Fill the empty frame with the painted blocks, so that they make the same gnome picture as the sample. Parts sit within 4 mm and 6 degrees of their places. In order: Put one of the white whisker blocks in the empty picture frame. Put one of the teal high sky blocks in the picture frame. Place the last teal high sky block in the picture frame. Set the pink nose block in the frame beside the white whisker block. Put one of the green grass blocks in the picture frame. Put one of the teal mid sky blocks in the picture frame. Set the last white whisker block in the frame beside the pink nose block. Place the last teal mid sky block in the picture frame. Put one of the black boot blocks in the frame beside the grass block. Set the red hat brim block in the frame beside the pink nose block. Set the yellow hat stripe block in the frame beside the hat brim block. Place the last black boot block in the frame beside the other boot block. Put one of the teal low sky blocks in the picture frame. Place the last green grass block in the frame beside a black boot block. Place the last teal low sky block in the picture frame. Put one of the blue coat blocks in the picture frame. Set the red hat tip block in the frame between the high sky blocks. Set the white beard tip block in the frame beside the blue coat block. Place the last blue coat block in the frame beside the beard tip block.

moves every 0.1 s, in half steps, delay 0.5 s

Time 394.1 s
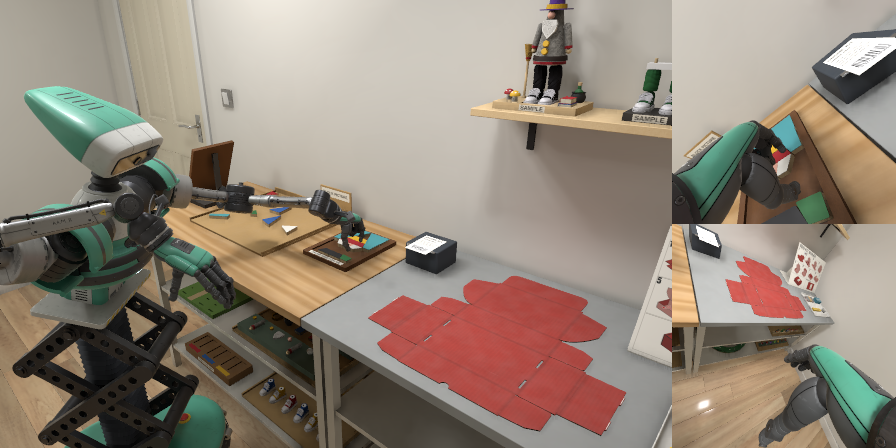C523 R429624461499600500600501492096t515488623i521606624m504606625r487607622l472604602e332578420 L511665608512599512432517428030t515485624i515422625m506457574r490460566l479461559e417633630

hold
L496498497
hold
L500494500
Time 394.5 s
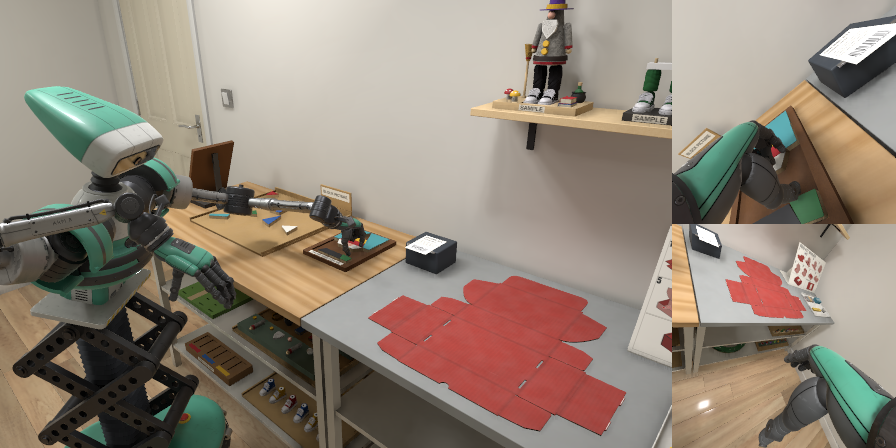C523 R429623461499600500600501492096t515488623i521606624m504606625r487607622l472604602e332578420 L511668608511599512432516428030t515485624i515422625m506457574r490460566l479461559e417634630

L501480502
L501468502
L501472502
hold
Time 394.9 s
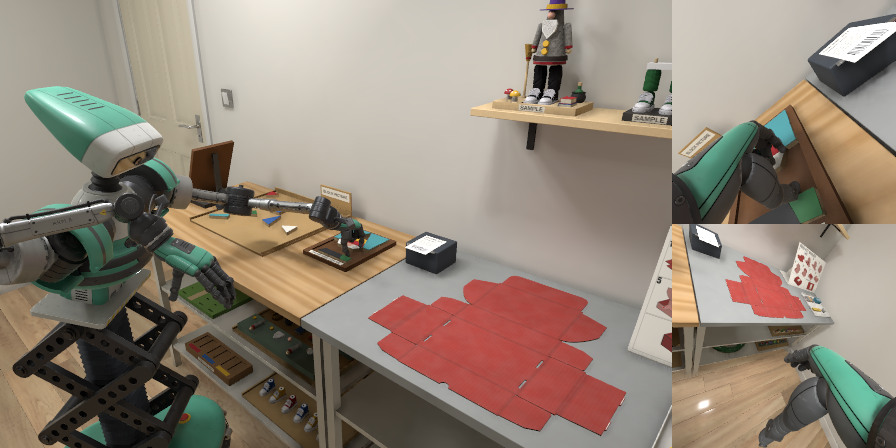C523 R429624461499600500600501492096t515488623i521606624m504606625r487607622l472604602e332578420 L511669607511599512432516428030t515485624i515422625m506457574r490460566l479461559e416634630

hold
hold
L480496514498514501500t500495500i500505500
L455490532498528501500
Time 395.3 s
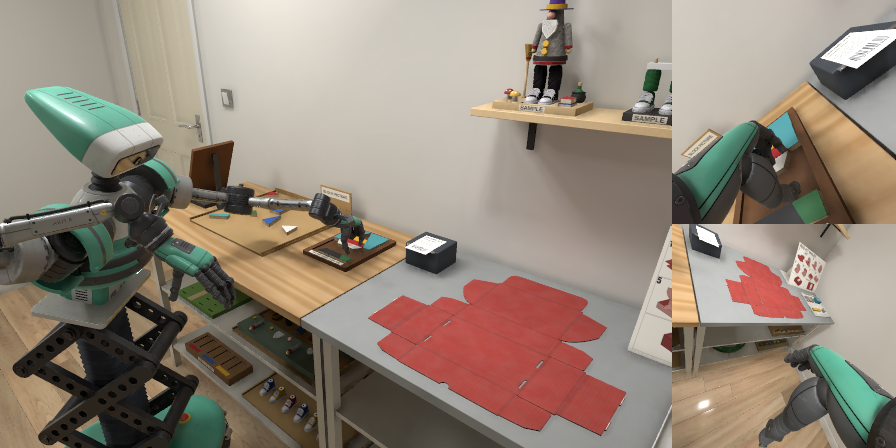C523 R430624461499600500600501492096t515488623i521606624m504606625r487607622l472604602e332578420 L511665608511599512432516428030t515485624i515422625m506457574r490460566l479461559e417633630

L424486559496544502500t500495500i500505500e410482619
L403486574496558504500t500499500i500501500e376460637
L390488583496564504500t500495499i500506499m500500499r500500499l500500499e350434634
L386488580497568504500t500501500i500501500m500500501r499500500l500500501
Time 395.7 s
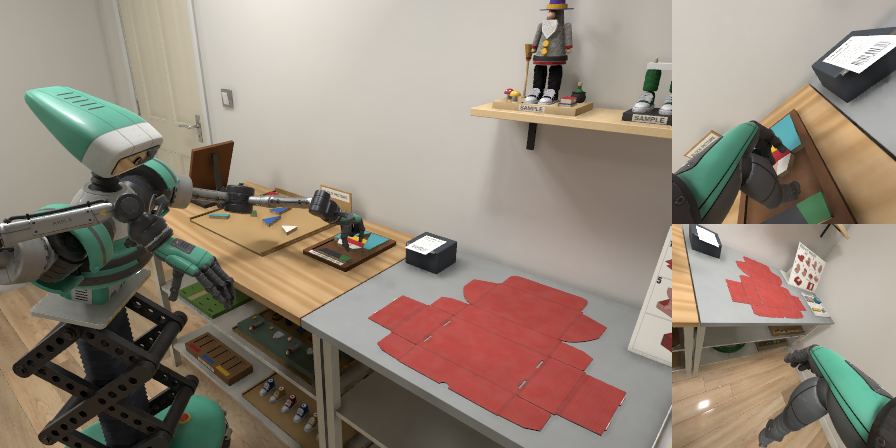C523 R430624461499600500600501492096t515488623i521606624m504606625r487607622l472604602e332578420 L511664608511599512432516429030t515484624i515422625m506457574r490460566l479461559e416633632

L386490580498568505500t500497500i500504500m501500500r500500499l500501500
L387492578499566507500t500500501i500499501m500499501r500500501l500500501
L398494572498560505500t500498500i500503500r501500500
L408496567498552505500t500501500i500499500
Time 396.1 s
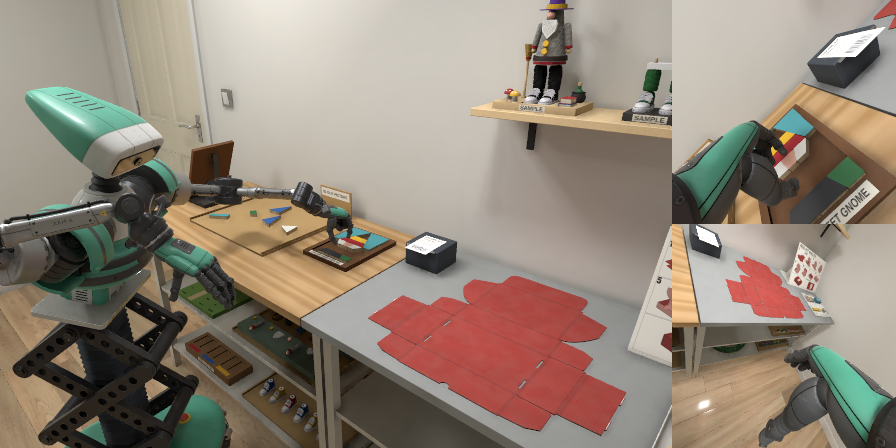C523 R430624461499600500600501492096t515488623i521606624m504606625r487607622l472604602e332578420 L495662619513599507412514455023t515480624i515426625m506457574r490460566l479461559e393626657

L417496562497548504500e417428491
L419496561498546505500r499500500e426464491
L422496562499546503500e436492492
L415500566500550504500e438510493
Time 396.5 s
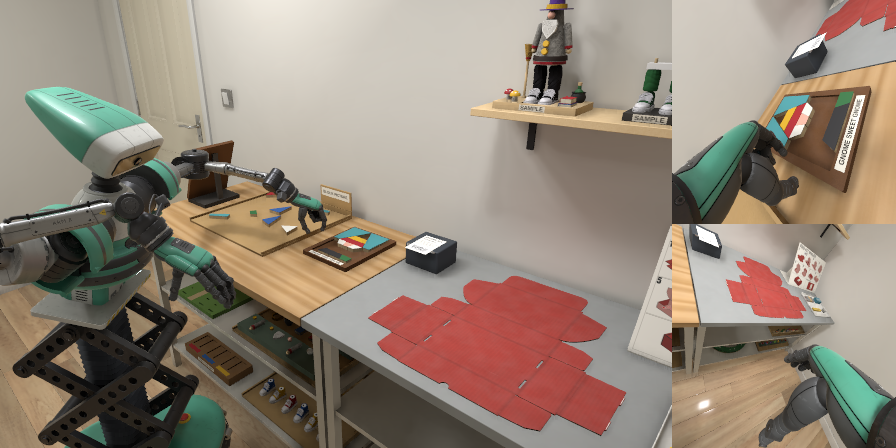C523 R429623461499600500600501492096t515488623i521606624m504606625r487607622l472604602e332578420 L475661633511599502401512493019t515477624i515429625m506457574r490460566l479461559e370608668

L402502572500558504500
L392502575500562504500
L389500577500564504500
L388502579501564506500
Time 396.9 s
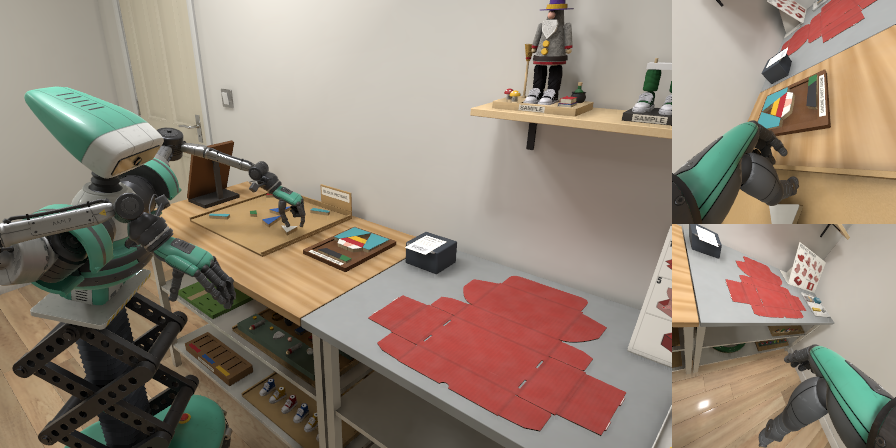C523 R429623461499600500600501492096t515488623i521606624m504606625r487607622l472604602e332578420 L458660645509600499404509527021t515478624i515428625m506456574r491460566l479461560e351592667

L386504580501564506500
L388506579501564506500
L388506579502564504500
L388506579502564504500
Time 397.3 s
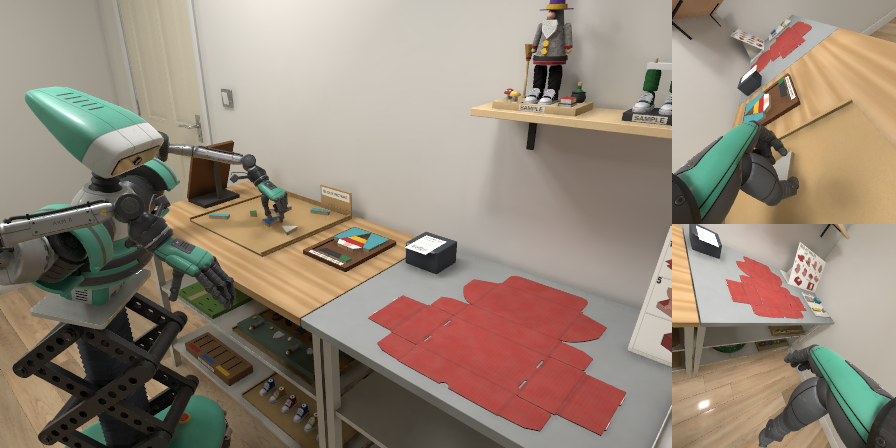C523 R429624461499600500600501492096t515488623i521606624m504606625r487607622l472604602e332578420 L439661658506600497421507560021t515478624i515428626m506456574r490460566l479461560e339595665

L385508578503562505500
L389510577504560504500
L394512574504556503500
L412512560502546504500
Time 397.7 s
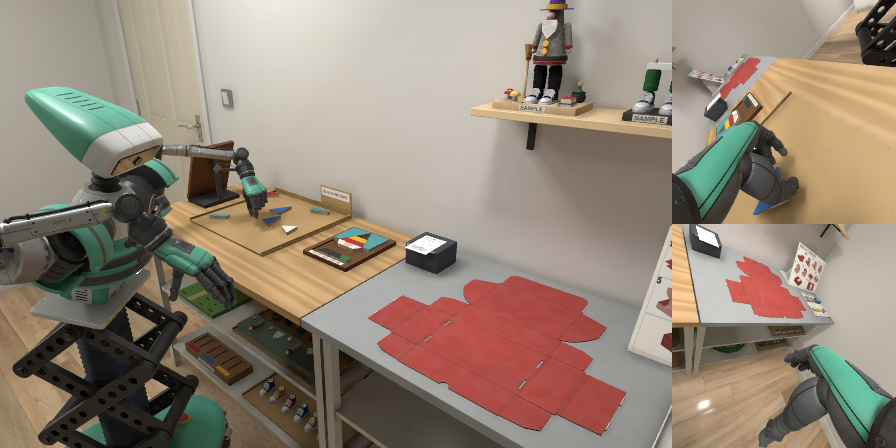C523 R429623461499600500600501492096t515488623i521606624m504606625r487607622l472604602e332578420 L414661676503600497458504591021t515478624i515428626m506456574r490460566l479461560e335597664

L437510543502532504500
L463506525502518504500
L483502511501508502500
hold
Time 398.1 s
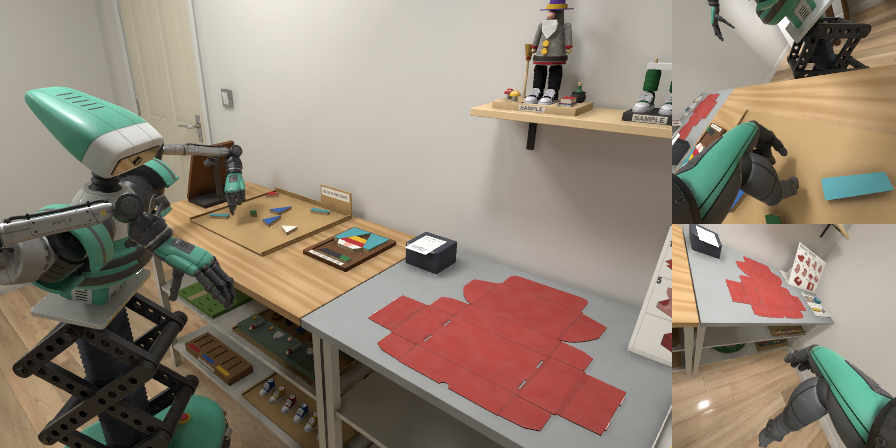C523 R429623461499600500600501492096t515488623i521606624m504606625r487607622l472604602e332578420 L392664691502600499499501600021t515478624i515428626m506456574r490460566l479461560e335597664

L500500500
hold
hold
hold
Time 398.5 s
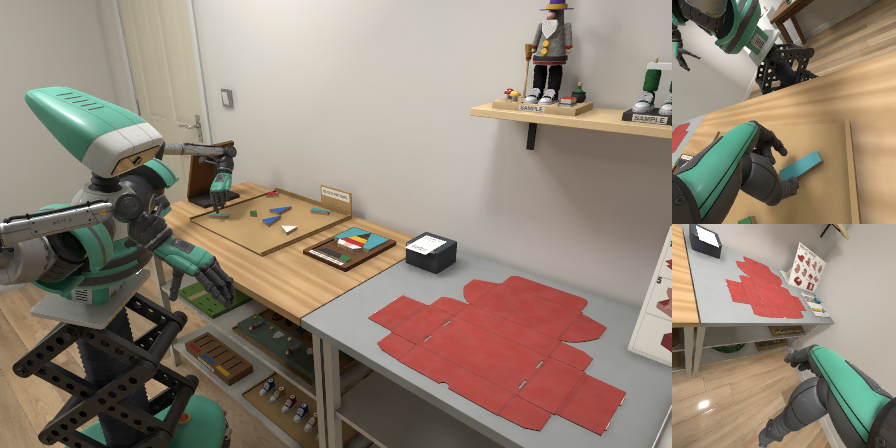C523 R429623461499600500600501492096t515488623i521606624m504606625r487607622l472604602e332578420 L381665699501600500518500598021t515478624i515428626m506456574r490460566l479461560e336597665

L499512503
L499526503
L500530500500502500500
L500524500
L500514500
L500508500
hold
